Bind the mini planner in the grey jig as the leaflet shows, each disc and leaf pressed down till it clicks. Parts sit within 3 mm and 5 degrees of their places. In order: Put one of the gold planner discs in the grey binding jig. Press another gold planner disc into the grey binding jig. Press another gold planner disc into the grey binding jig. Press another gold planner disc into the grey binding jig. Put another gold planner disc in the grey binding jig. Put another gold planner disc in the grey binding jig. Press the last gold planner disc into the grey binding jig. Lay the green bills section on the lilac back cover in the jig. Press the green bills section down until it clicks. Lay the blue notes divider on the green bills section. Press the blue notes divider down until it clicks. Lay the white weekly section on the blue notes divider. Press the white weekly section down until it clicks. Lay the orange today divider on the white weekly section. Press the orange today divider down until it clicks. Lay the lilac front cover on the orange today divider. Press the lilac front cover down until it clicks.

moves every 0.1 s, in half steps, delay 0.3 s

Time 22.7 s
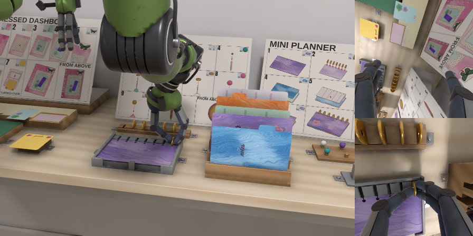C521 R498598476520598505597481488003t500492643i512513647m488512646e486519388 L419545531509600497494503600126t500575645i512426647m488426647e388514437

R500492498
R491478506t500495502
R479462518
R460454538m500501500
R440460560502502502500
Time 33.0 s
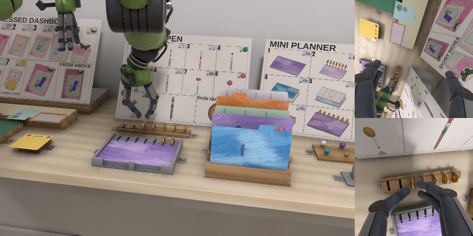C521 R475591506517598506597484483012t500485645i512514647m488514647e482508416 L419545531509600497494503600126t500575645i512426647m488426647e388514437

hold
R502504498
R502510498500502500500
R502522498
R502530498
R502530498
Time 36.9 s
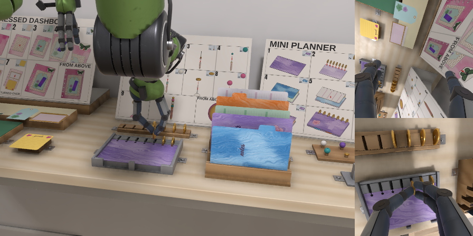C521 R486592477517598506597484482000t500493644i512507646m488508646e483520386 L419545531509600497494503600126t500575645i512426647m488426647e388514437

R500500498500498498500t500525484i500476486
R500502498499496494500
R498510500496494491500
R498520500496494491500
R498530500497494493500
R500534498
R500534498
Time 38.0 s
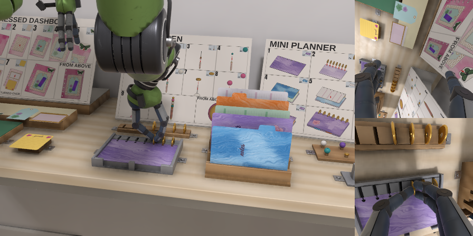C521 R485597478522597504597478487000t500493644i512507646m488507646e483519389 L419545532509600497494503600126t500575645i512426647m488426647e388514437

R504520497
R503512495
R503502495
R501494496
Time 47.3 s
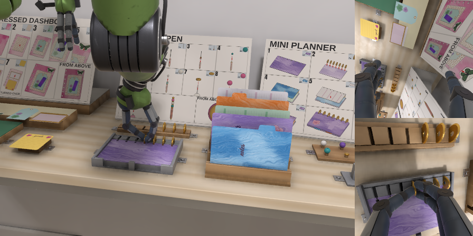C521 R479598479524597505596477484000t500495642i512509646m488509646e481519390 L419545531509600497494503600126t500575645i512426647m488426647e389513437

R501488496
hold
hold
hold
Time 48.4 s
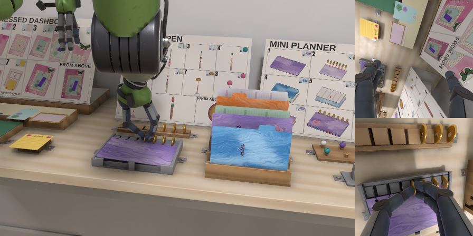C521 R479597479524597505596478484000t500494643i512509646m488509646e481520388 L419545532509600497494503600126t500575645i512426647m488426647e388514437

Rt500498500i500502500m500502500
Rt500497500i500503500m500503500
hold
hold
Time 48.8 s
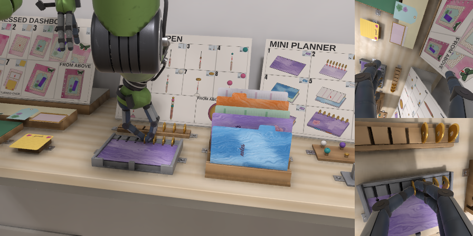C521 R479598479524597505596477484001t500492643i512510646m488510647e481519389 L419545531509600497494503600126t500575645i512426647m488426647e388514437

Rt500497501
hold
R500494498t500497501
R500486500t500497501
R506470509t500497501
R513458524500500502500t500498501i500501500m500502500
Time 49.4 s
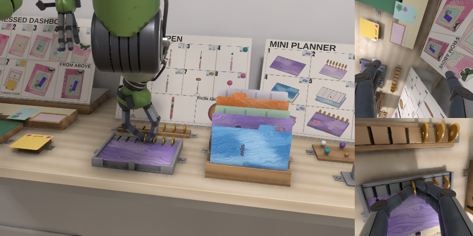C521 R479598479524597505596478484004t500491642i512512646m488513647e481519389 L419545531509600497494503600126t500575645i512426647m488426647e388514437

R526458550501500504500t500498502
R536468573501500506500t500498502i500502500
R546484595501502508500t500498501
R554494604501502508500
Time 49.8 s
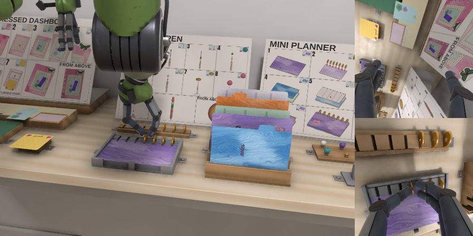C521 R480593481523597505596478484008t500488644i512513646m488513647e481519389 L419545531509600497494503600126t500575645i512426647m488426647e388514437

R548498593501502508500t500499500
R537498568t500499500
R521498537503500504500
R509496515
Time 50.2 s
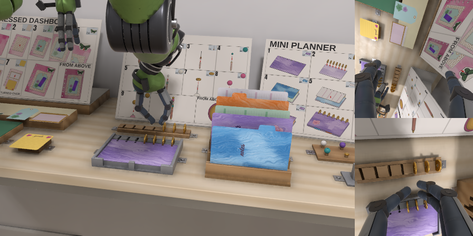C521 R487591496519598505597482483012t500485645i512514646m488514647e484514404 L419545532509600497494503600126t500575645i512426647m488426647e388514437

hold
hold
R500500498500500500500
hold
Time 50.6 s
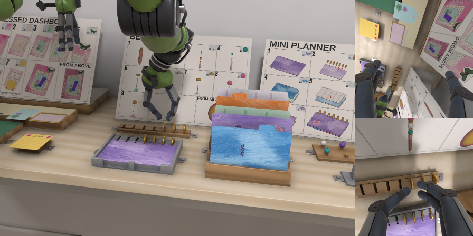C521 R491591503517598506597484483013t500485645i512514646m488514647e487509414 L419545532509600497494503600126t500575645i512426647m488426647e388514437

hold
R500498498
hold
hold
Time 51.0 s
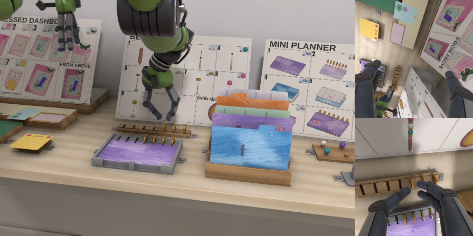C521 R491591503517598506597484483013t500485645i512514646m488514647e487509414 L419545531509600497494503600126t500575645i512426647m488426647e388514437

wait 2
R500504498
R500510498
R500522498
R502530498
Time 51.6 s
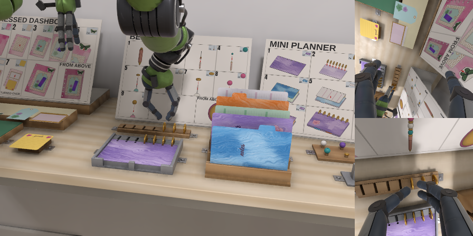C521 R491591503517598506597484483013t500485645i512514646m488514647e487509414 L419545531509600497494503600126t500575645i512426647m488426647e388514437

R502530498500502500500
R502522498
hold
hold
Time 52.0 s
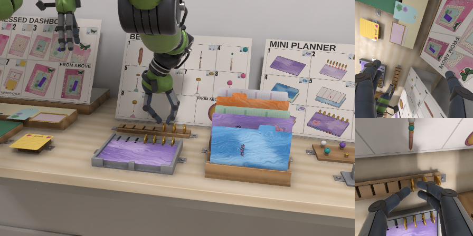C521 R491595503517598506597484483013t500485645i512514646m488514647e488508415 L419545531509600497494503600126t500575645i512426647m488426647e388514437

hold
Rt500503500i500496500m500495500
Rt500504500i500495500
Rt500504500m500495500
Rt500504500i500495500m500494500
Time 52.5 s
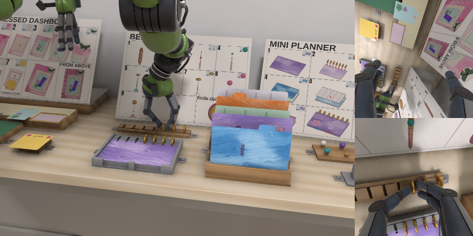C521 R491597503517598506597484482013t500485645i512514646m488514647e488507417 L419545531509600497494503600126t500575645i512426647m488426647e388514437

Rt500504500i500495500m500494500
Rt500502500i500495500
Rt500505498i500496498m500495498
Rt500517491i500488494m500487493
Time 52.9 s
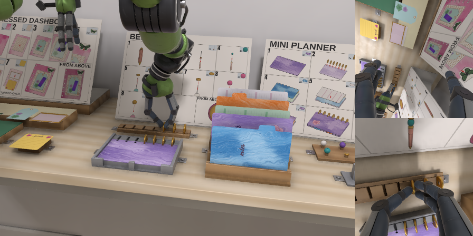C521 R491597503517598506597484482003t500489645i512509647m488508647e488507417 L419545531509600497494503600126t500575645i512426647m488426647e388514437

R500500498t500527484i500480489m500479488
Rt500528481i500478487m500477486
Rt500528483m500476487
R500488498i500478488
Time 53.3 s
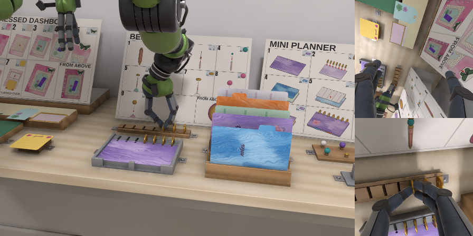C521 R491597503517598506597484482000t500491645i512507646m488507647e488507417 L419545531509600497494503600126t500575645i512426647m488426647e388514437

R497476494t500526484
R486458482
R473446464
R449448434
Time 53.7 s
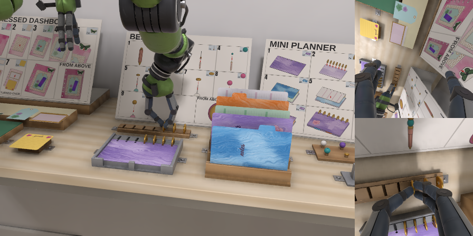C521 R491596503517598506597484482000t500492644i512507646m488507647e488507417 L419545531509600497494503600126t500575645i512426647m488426647e388514437

R430464407
R421488393
R421508395
R440520418
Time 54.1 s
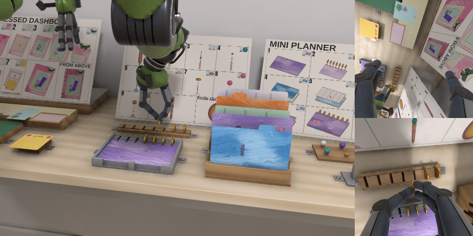C521 R486589497517598506597484482000t500492644i512507646m488507647e486512408 L419545532509600497494503600126t500575645i512426647m488426647e388514437

R461522446
R483516475
hold
hold
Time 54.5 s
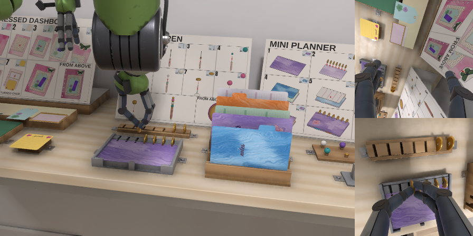C521 R474590482517598506597484482000t500492644i512507646m488507647e481519390 L419545531509600497494503600126t500575645i512426647m488426647e388514437

R499500496
hold
hold
Rm500476486
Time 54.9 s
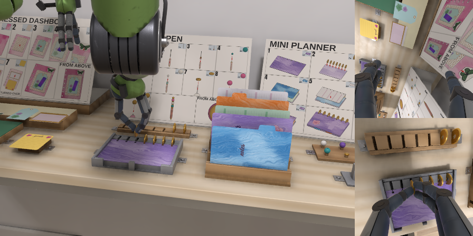C521 R473592480517598506597484482000t500492644i512507646m488507647e481520388 L419545532509600497494503600126t500575645i512426647m488426647e388514437

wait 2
R500500498499498496500
R498504498499496492500
R498512498498496490500
R498520498498496488500
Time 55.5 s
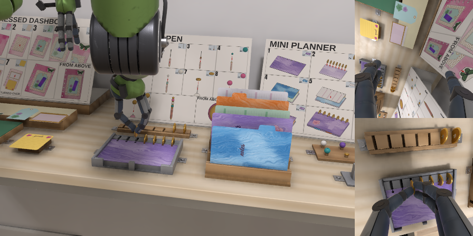C521 R473592480517598506597484482000t500492644i512507646m488506647e481520388 L419545531509600497494503600126t500575645i512426647m488426647e388514437

R500530498
R502534498499498494500
R502534498
R502530498
